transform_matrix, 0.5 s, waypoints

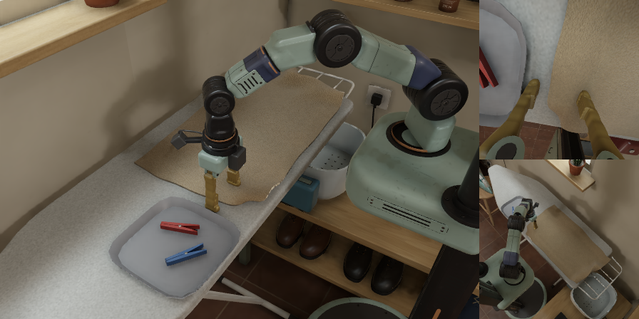R 354 230 897, 1 -4 -100, 4 -100 4, 66. Camera -10 736 1492, 42 -65 -64, -84 -54 0
matrix: 0.999 0.039 0.010 0.354 0.039 -0.999 -0.036 0.230 0.008 0.036 -0.999 0.897; gripper: 0.066

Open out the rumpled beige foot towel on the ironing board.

matrix: 0.999 0.040 0.004 0.354 0.040 -0.999 -0.033 0.220 0.003 0.033 -0.999 0.894; gripper: 0.024
